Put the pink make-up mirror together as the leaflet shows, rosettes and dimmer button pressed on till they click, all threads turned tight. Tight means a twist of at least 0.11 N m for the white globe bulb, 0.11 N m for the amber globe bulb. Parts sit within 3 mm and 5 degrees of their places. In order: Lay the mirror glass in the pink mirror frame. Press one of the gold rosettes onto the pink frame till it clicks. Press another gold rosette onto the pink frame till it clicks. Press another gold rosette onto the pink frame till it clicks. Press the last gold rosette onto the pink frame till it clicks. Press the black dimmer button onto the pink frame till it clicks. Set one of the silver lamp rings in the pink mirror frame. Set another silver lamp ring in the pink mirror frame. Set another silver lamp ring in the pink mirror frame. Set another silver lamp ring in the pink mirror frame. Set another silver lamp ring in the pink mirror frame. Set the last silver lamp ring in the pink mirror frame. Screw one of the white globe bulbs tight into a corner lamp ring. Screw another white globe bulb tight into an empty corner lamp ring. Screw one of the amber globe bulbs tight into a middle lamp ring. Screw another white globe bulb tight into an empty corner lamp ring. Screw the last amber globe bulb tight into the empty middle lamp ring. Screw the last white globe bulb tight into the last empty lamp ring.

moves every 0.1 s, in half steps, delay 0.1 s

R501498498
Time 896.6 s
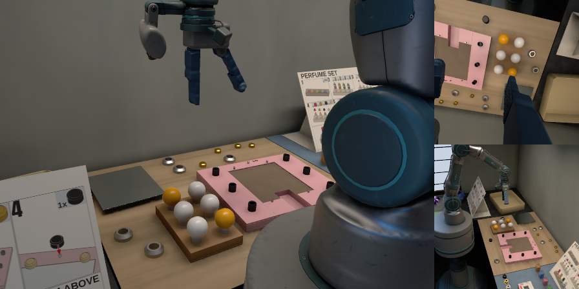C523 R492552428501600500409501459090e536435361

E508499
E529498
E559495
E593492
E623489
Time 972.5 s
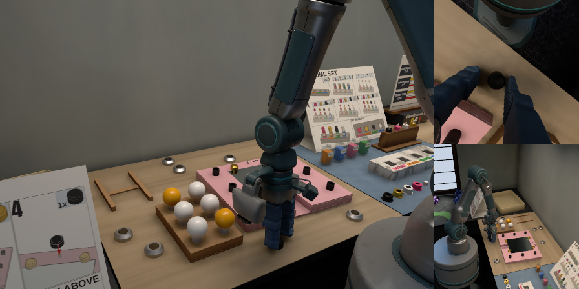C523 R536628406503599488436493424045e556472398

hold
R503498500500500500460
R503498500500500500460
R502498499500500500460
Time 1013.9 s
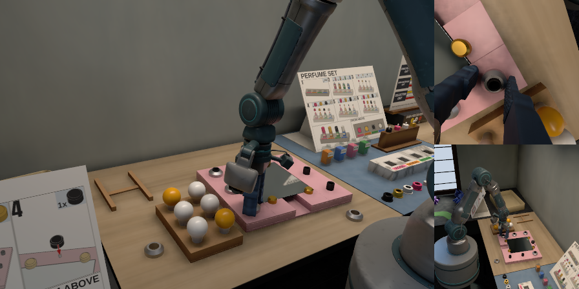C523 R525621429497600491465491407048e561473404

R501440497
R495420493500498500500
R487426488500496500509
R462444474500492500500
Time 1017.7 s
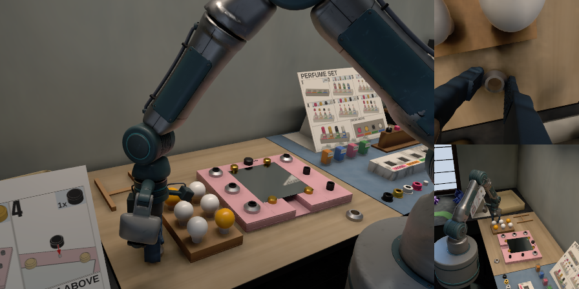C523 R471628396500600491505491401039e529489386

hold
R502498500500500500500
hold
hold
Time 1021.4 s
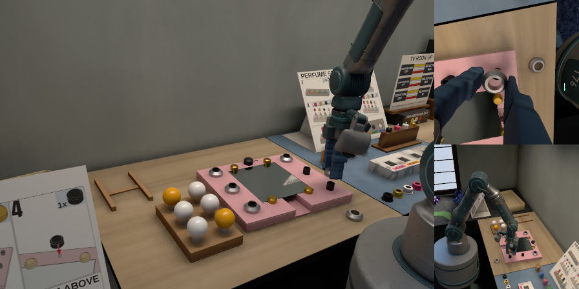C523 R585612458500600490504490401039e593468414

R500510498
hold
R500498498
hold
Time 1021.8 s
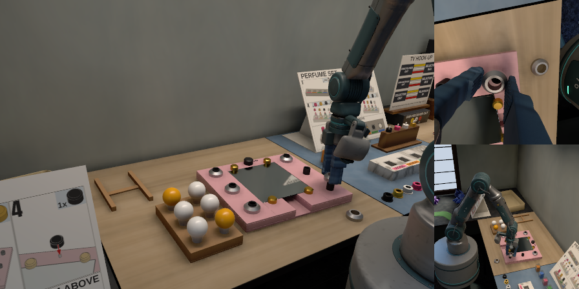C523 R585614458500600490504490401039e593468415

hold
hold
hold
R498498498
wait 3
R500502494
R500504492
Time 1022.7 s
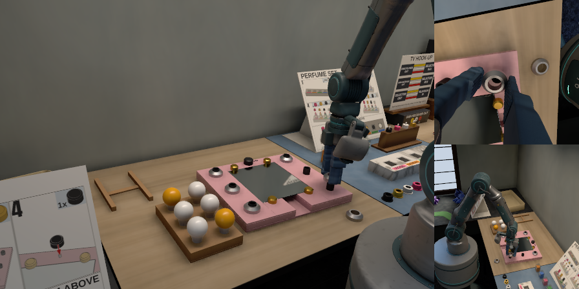C523 R584614458500600490504490401039e593468415

R500510492
R500512496
R500516498
R500514498
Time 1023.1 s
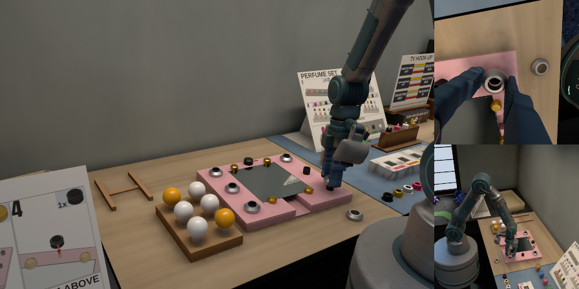C523 R584617457500600490504490401039e593470417

R500510498
hold
R500498498
hold
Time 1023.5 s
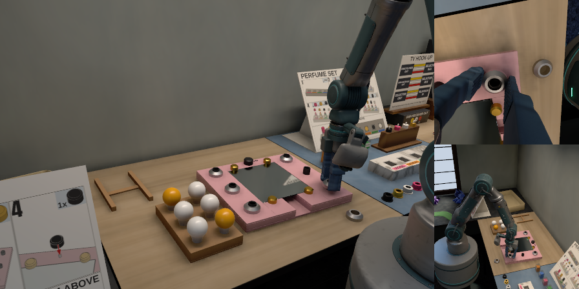C523 R584619457500600490504490401039e592470418

R500498498
R500506498
R500512498
R500512498
R500508498500500500510
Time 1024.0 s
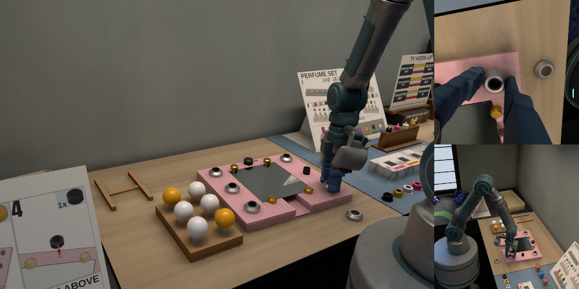C523 R584621457500600490504490401039e592472420

R500502496500500500508
hold
hold
hold
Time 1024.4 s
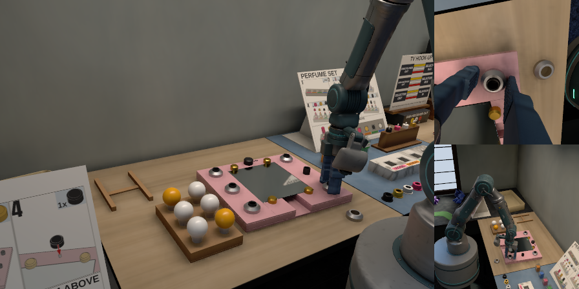C523 R584621457500600491504491401047e592472420

R500500498
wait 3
R500472498500502500500
R502448494500504500509
R506444478498516496500
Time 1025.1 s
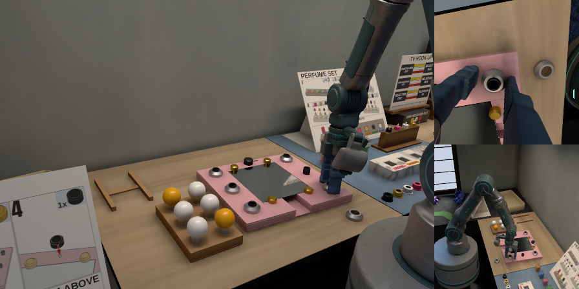C523 R584616457500600491502491400051e593469416

R510462460496530492500
R512480446496546488500
R516492436495554486500
R518498432495558485500
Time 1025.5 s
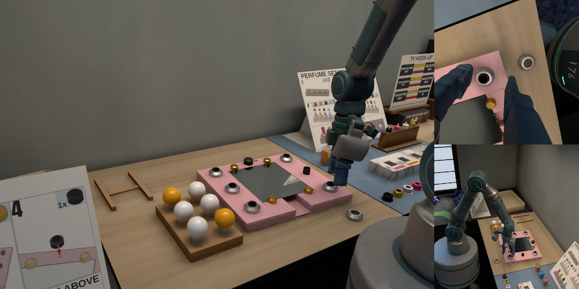C523 R587611447504599488473490404056e594465407

R520500434494556485500
R516510444495546489500
R511522458498534492500
R505530478498518494500
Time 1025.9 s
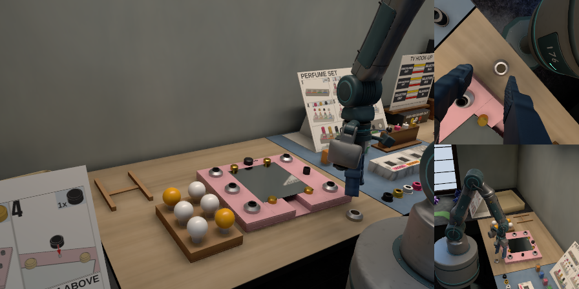C523 R590613436507598484444490417056e594464406

R501530492499506498500
R500520500
hold
R500498497
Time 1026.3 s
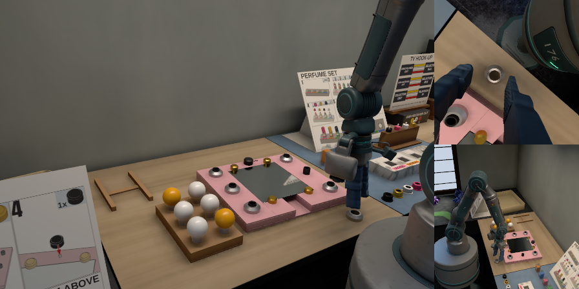C523 R590618435508598483440491421056e593466411

hold
R500502497
R501520494
R501542492
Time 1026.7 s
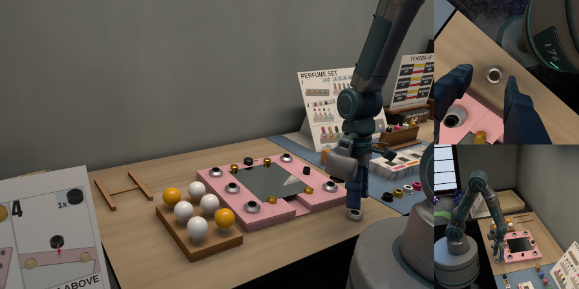C523 R590619435508598483440491420056e592467412

R501548494
R500538497
R502518499
hold
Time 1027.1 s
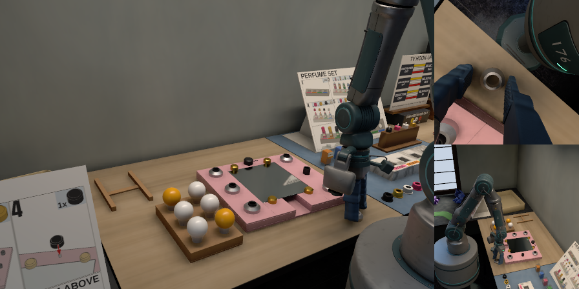C523 R590628434508598483440491420056e590472421

R500500497500500500500
hold
hold
R500500497500500500460
R500500497500500500490
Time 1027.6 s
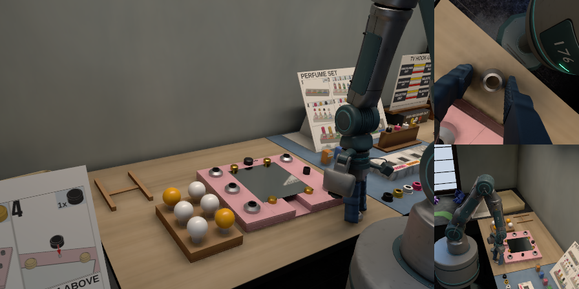C523 R590628434508598483440491420056e590472421

R500500497500500500490
R499500496498500501460
hold
hold
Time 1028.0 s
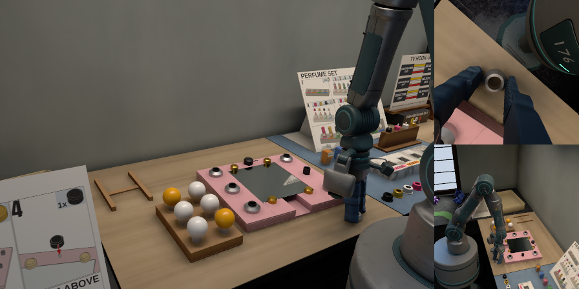C523 R590628434508598483440491420040e590472421

hold
hold
R500468497
R499438498
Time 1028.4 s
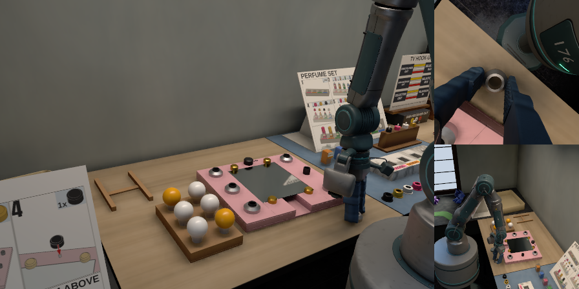C523 R590627434508598483440491420039e591471419

R492422513500500500500
R484432532
R471452562
R477478550
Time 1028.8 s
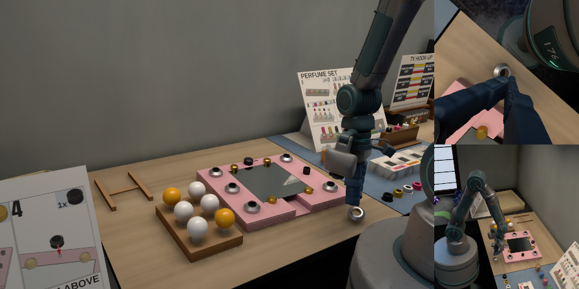C523 R588613438508598483440491420000e592465408

hold
hold
hold
hold
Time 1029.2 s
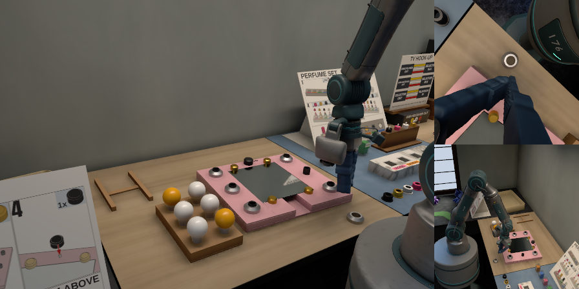C523 R586612443508598482440491420000e592466409

R503492498500486503540
R505486496499470506540
R508488494499454508540
R510496494499444510540
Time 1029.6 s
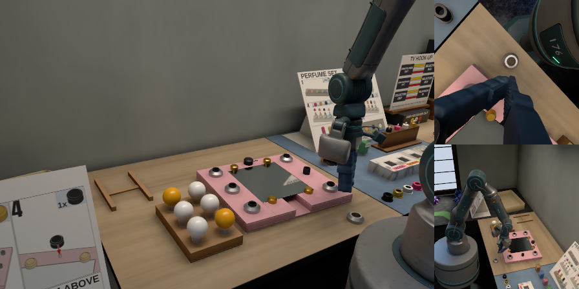C523 R587611443508598483452489413014e593464407

R513498494498438510530
R512498493498436511500
R511498493499438511500
R511498494497438510500
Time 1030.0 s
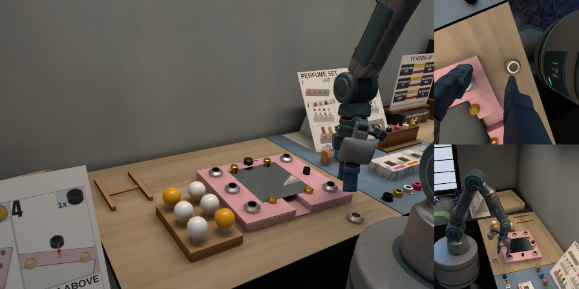C523 R590611442507599485500485401057e594464405

R512498494498438510500
R513498493497438512500
R512498492498438512500
R513498494498438512500
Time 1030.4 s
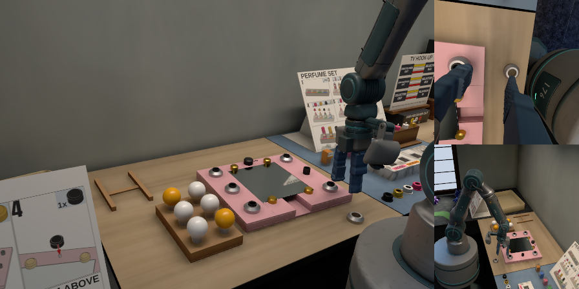C523 R592611441505599486538485409057e596463404

R511498494500436511500
R510498494498438511500
R509502494498444509500
R508510494499454507500
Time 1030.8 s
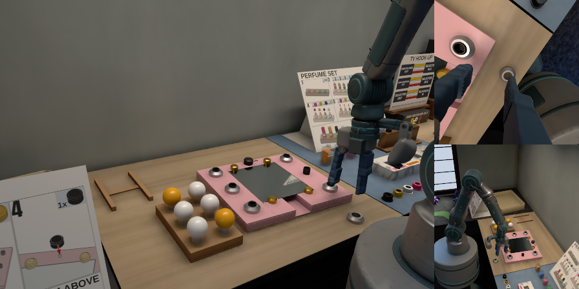C523 R594611440503599486575488434057e597463404

R505520496500472506500
R503526498
R501520497
hold
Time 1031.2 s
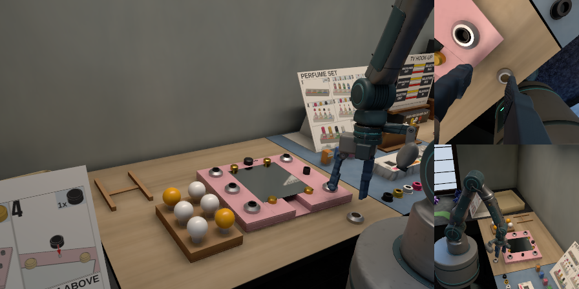C523 R595615440502599486585491448057e597465409

hold
hold
B499500500
B492499500
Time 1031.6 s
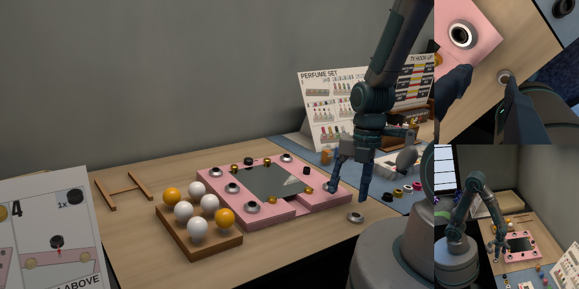C523 R595616440502599486585491448057e597465409

B482498500
B476497500
B482498500
hold
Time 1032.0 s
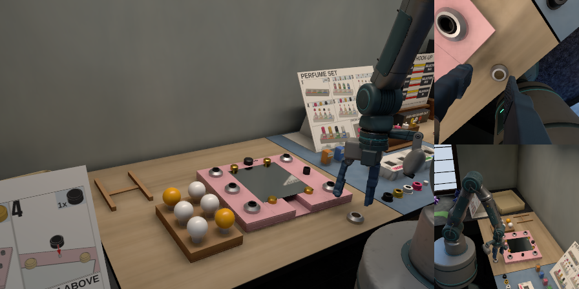C523 R599615433502599487585491448057e601465402

hold
hold
hold
R502500496
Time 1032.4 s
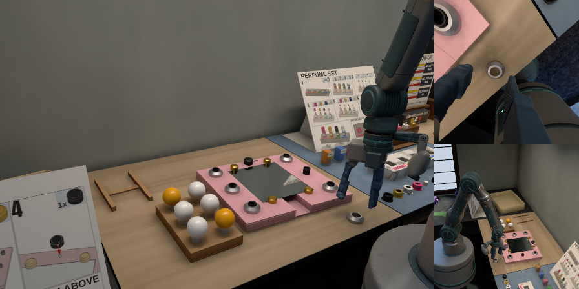C523 R599616433503599486585491448057e601465402

R501516497
R499534496
R499546496
R502546496
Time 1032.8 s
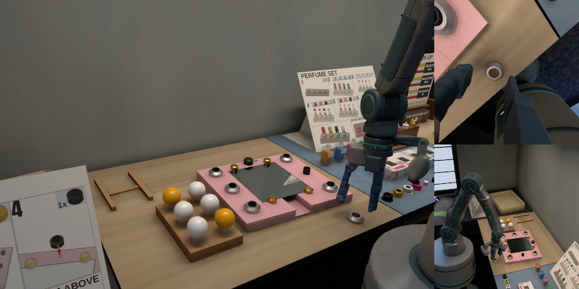C523 R599622433502599486585491448057e601468409

R502536499
R501524497
R499512498
hold
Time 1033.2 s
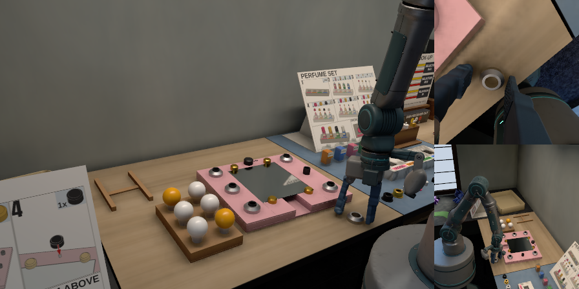C523 R599628432502599486585491448057e600472415

hold
R501498497502500499460
R501498497500500500460
R499498498500500500460
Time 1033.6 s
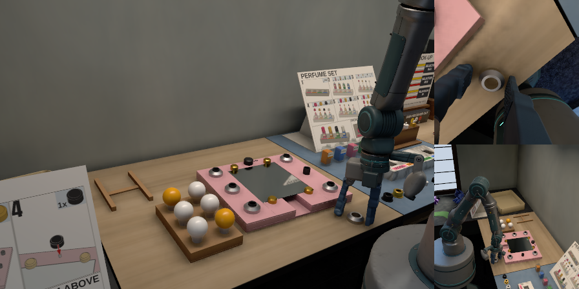C523 R599628432502599487585491448055e600472415

R500498500500500500460
R502500499499500498460
hold
R499500498500500500500
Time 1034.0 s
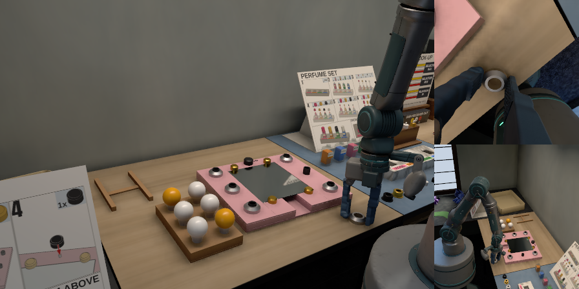C523 R599628433503599486585490448040e600472415

hold
hold
R501470497
R499442498
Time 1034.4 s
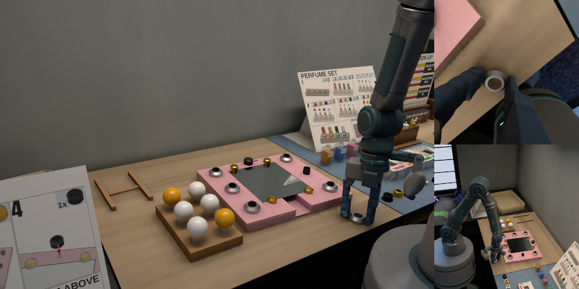C523 R599626433503599486585490448040e600471413

R494426506
R488434522
R476450551
R465468575
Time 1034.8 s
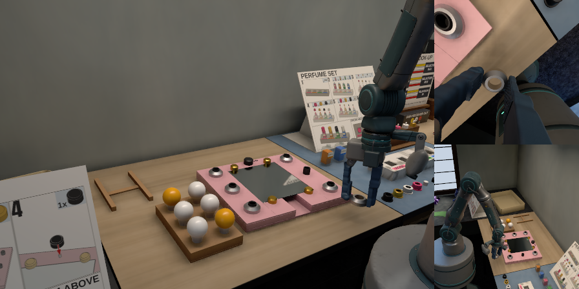C523 R596613440503599487585490448040e600465402

R458482589
R457488595
R455488596501502502500
R455488596
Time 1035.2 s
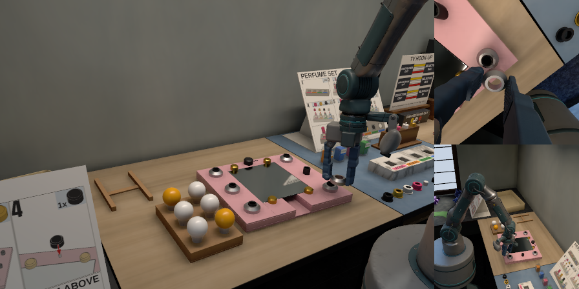C523 R588611457503599486585490448040e596470411

R456488596
R457490594
R462494583
R469502566
